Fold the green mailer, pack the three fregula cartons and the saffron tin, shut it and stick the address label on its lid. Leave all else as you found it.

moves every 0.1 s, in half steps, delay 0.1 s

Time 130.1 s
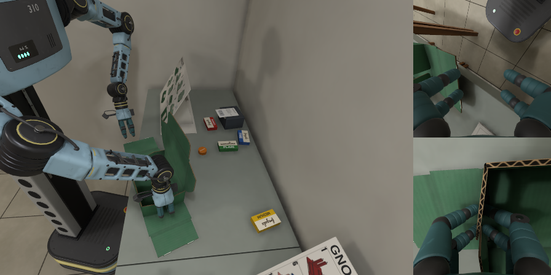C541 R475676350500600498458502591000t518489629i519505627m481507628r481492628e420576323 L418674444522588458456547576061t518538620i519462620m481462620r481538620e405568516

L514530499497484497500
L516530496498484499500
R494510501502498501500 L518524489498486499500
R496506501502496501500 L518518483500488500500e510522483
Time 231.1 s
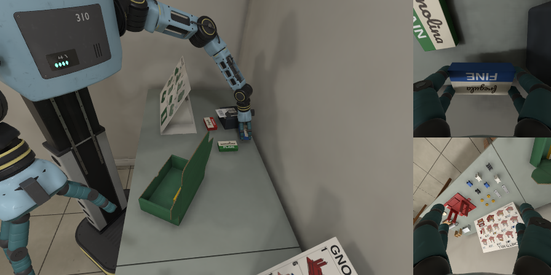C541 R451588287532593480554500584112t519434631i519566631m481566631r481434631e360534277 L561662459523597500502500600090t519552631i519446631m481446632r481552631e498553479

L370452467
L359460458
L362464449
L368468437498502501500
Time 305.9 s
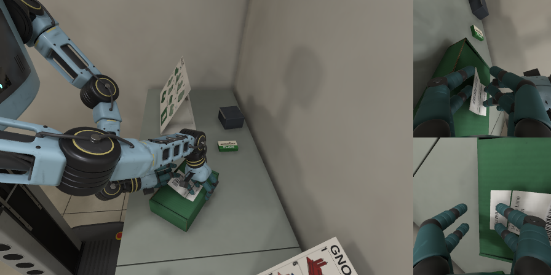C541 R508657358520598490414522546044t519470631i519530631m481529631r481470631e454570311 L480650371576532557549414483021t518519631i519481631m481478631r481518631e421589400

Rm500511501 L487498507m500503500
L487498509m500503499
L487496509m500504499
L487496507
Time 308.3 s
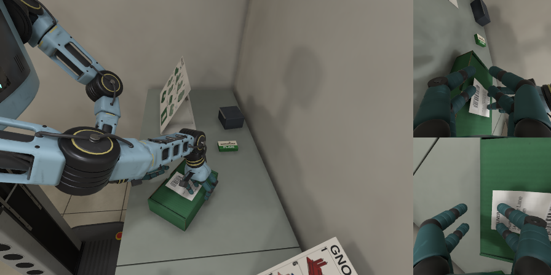C541 R507657358519598490414522546045t519470631i519531631m481531631r481470631e454570311 L469647377576532557549415483019t518518631i519482631m481482631r481518631e420590411

hold
Rm500503501
Ri500504501
Rm500502501
hold
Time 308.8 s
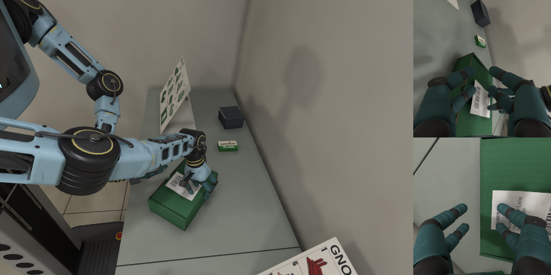C541 R507657358519598490414522546045t519470631i519531631m481531631r481470631e454570311 L468647377576532557549415483019t518518631i519482631m481482631r481518631e420590411

L504502498
L506504499
hold
hold
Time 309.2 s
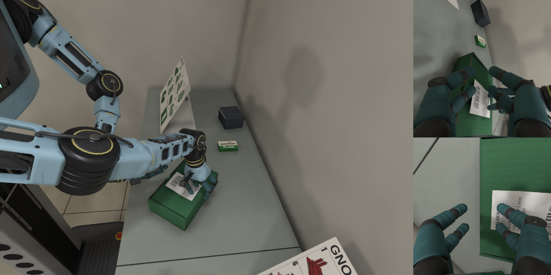C541 R507657358519598490414522546045t519470631i519531631m481531631r481470631e454570311 L469647377576532557549415483019t518518631i519482631m481482631r481518631e420590411

hold
R496498498498504496500i500502501m500500501 L520486528495506510500t500506500i500494500m500494500r500506500
R488480499500506500500t500504500i500497501m500496501r500504500 L535470555490512521500
R473476510503504506500t500508499i500489498m500489498r500512498 L549456575487514527500t500512500i500487500m500488500r500512500
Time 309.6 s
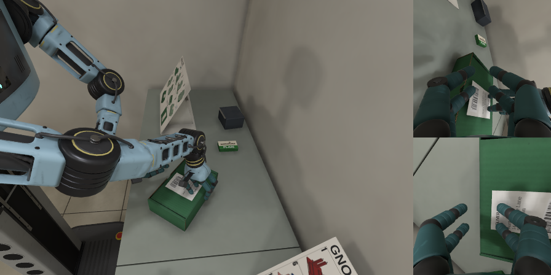C541 R507656358519598490415522547045t519470631i519531632m481531632r481470631e454570309 L472645381575538554553417484027t518522631i519479631m481479631r481521631e423588418

R456480522507502513500t500516495i500474492m500475492r500525492e509490485 L549452577487514527500t500505500i500495500m500495500r500505500e528432615
R441492529510502517500t500525490i500462483m500463483r500537483 L552452573490514523500t500514500i500485500m500485500r500515500
R437500530512500521500t500503501i500497501m500498501r500501501 L558456570490512521500t500504500i500495500m500495500r500505500
R439506531512500523500t500496503i500505504m500505504r500494504 L566458564490510521500t500515500i500484500m500484500r500516500
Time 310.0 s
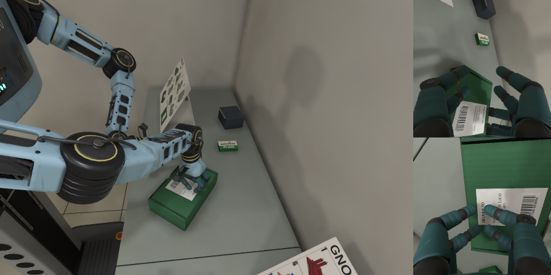C541 R499654363510599495414512549000t519490625i519503623m481507624r481494624e455569306 L482638394572553544564425484050t518534631i519467632m481467631r481533631e426576437

R445510529512500521500t500491506i500516508m500512507r500487507 L567462558490510521500t500514500i500485500m500485500r500515500
R460516520509500515500r500492504 L546472540m500486500
R479520510 L522486520t500507500
R490524501
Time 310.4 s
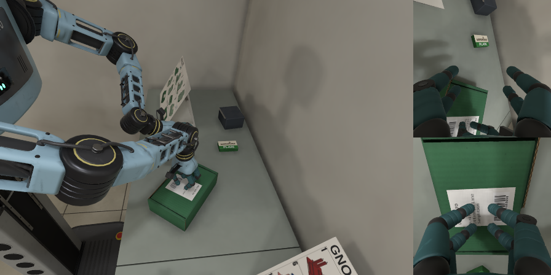C541 R491657367501600500413501550021t519481631i519518631m481518631r481482631e454571307 L491633402569562538570431485077t518547631i519454632m481454631r481546632e426569445

R494522497 L498498500500500500500
R496502498m500501500
R492482499
R481480506
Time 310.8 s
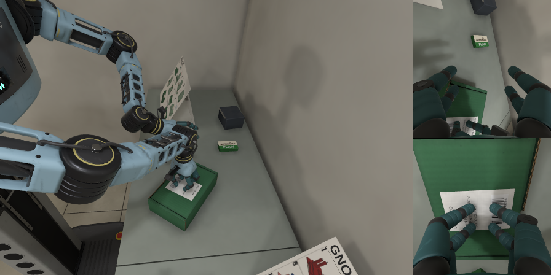C541 R491658367500600500413500550022t519481631i519519631m481519631r481481631e453572307 L491633402569562538571431485079t518548631i519453632m481452631r481547631e426569445

R473484514
R473500512
R483512506
R492522501
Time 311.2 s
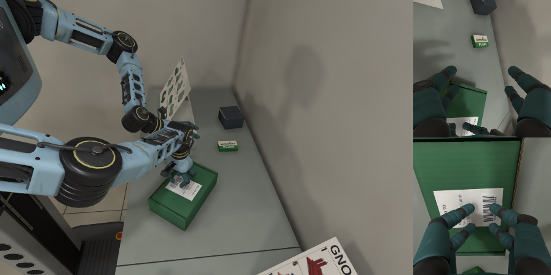C541 R487657369501600500413500550022t519481631i519519631m481519631r481481631e453572307 L491633402569562538570431485079t518548631i519453632m481452631r481547631e426569445

R498524500
R498516498
hold
hold
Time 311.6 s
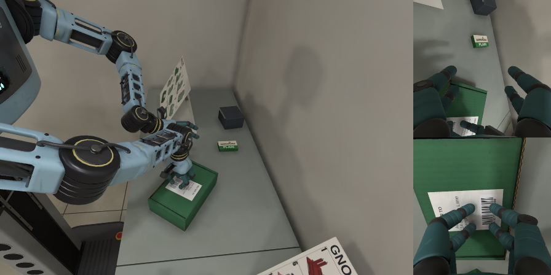C541 R487659369501600500413501550021t519482631i519519631m481519631r481482631e453573308 L490633402569561538570431485079t518548631i519453632m481452631r481547631e426569445

hold
Rr500498500
Rt500499501
Rt500498501r500498501 L498498500
Rr500498501
Rr500498501
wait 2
R498496498 L497492510
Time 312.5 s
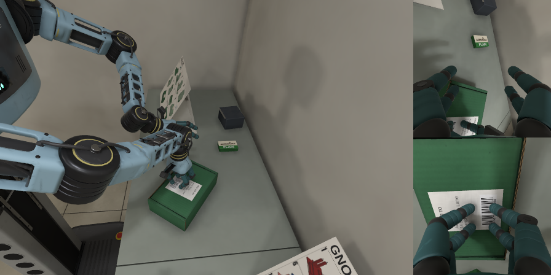C541 R487659369501600499413501549021t519482631i519519631m481519631r481481631e453573308 L490633402569562538570431485079t518548631i519453632m481452631r481547631e426569446

R498478498t500491501i500506500m500507500r500491501 L496486522
R502446496t500488501i500509500m500509500r500487501e520474476 L495480530
R501418490t500494500i500505500m500505500r500494500e529460465 L493478533
R494406473500502500500t500492500i500511500m500510500r500491500 L491478531
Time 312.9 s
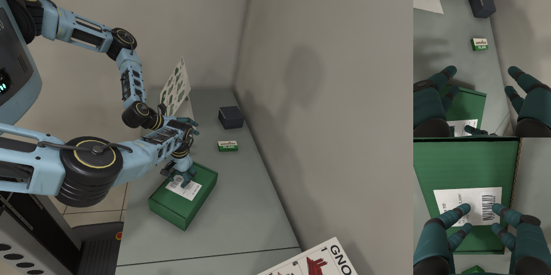C541 R488652369501600500413501550037t519472632i519525631m481526631r481472632e456569304 L490630406569562538571431485079t518548631i519453632m481452631r481547631e424566450

R484412456498506500500t500497499i500506500m500506500r500497499 L493478531
R472428437498508498500t500494500i500509500m500509500r500493500 L495478532
R461444424496510498500i500505500m500505500r500496500 L495480532
R454458415496512498500t500496500i500505500m500505500r500496500 L495480534
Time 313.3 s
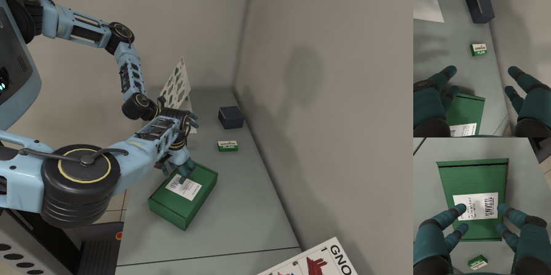C541 R484638360503600499415503553050t519467632i519533631m481533631r481467631e459564290 L489626412569562538571431485079t518548631i519453632m481452631r481547631e421563455

R450462411496514498500t500496500i500504500m500504500r500496500 L493480530
R448466411494514497500 L496486522
R448466411494512495500t500497500i500503500m500503500r500497500
R448466411494512495500
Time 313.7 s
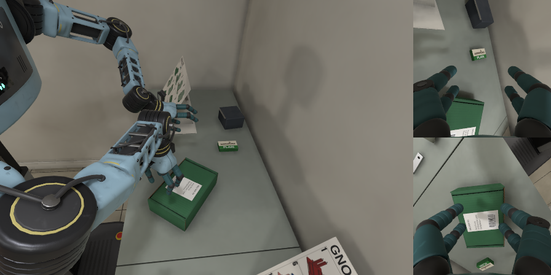C541 R475632345506600497420506559057t519463632i519536631m481537631r481463631e457561273 L489624416569562538570431485079t518548631i519453632m481452631r481547631e419561458

R450468415496512498500
R463478440
R481488468
R493496489
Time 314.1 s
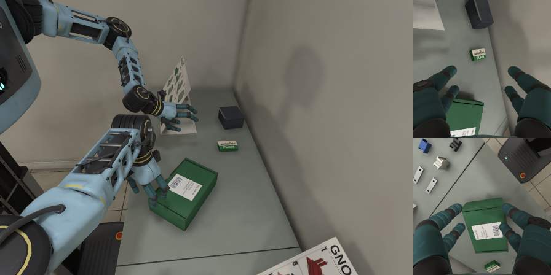C541 R469628334507600496423508563059t519462631i519538631m481538631r481463631e453558262 L489624416569561538570431485079t518548631i519453632m481452631r481547631e419561458

hold
R498500500498500500500
hold
hold
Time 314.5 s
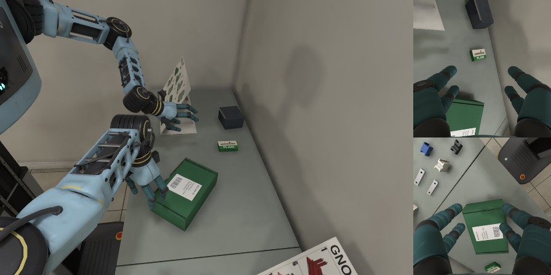C541 R469628334507600495423509563060t519462631i519538631m481538631r481463631e453558262 L489624417569562538571431485079t518548631i519453632m481452631r481547631e419561458

hold
hold
L496498500
hold
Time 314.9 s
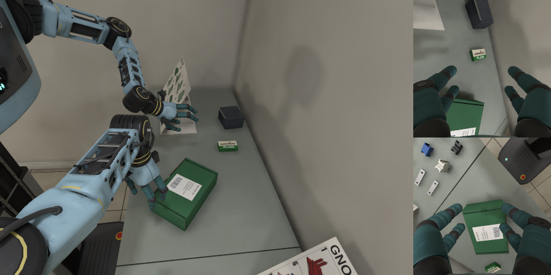C541 R469628334507600495423509563060t519462631i519538631m481538631r481463631e453558262 L489624416569562538571431485079t518548631i519453632m481452631r481547631e419561458

hold
hold
hold
hold
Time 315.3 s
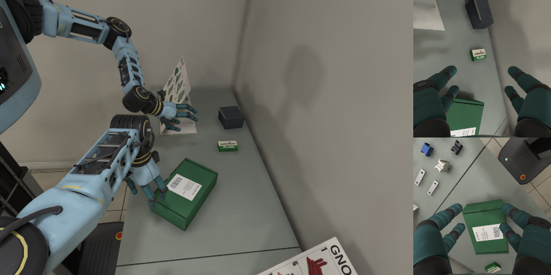C541 R469628334507600495423509563060t519462631i519538631m481538631r481463631e453558262 L489624416569562538570431485079t518548631i519453632m481452631r481547631e419561459

done
